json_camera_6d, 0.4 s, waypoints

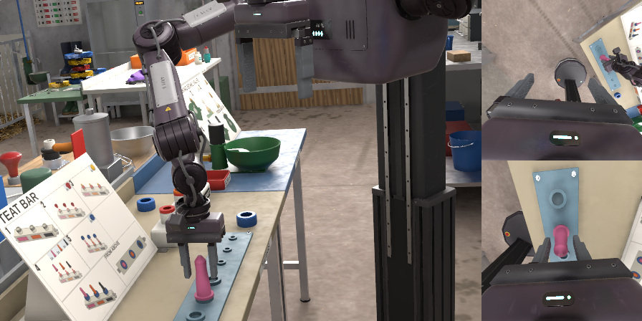R -82 227 1278, 9 96 28, -98 3 20, 44. L 52 -109 918, 9 96 28, -63 -16 76, 110. Base. Camera 639, -9 -96 -28
{"right": {"position": [-0.082, 0.227, 1.278], "rotation": [-0.182, 0.292, -0.939, -0.979, 0.035, 0.201], "gripper": 0.044}, "left": {"position": [0.052, -0.109, 0.918], "rotation": [-0.768, 0.247, -0.590, -0.633, -0.161, 0.757], "gripper": 0.110}, "base": [0.000, 0.000, 0.000]}

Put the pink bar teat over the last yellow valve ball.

{"right": {"position": [-0.081, 0.227, 1.278], "rotation": [-0.182, 0.291, -0.939, -0.979, 0.035, 0.201], "gripper": 0.015}, "left": {"position": [0.052, -0.109, 0.918], "rotation": [-0.768, 0.248, -0.590, -0.633, -0.161, 0.757], "gripper": 0.110}, "base": [0.000, 0.000, 0.000]}
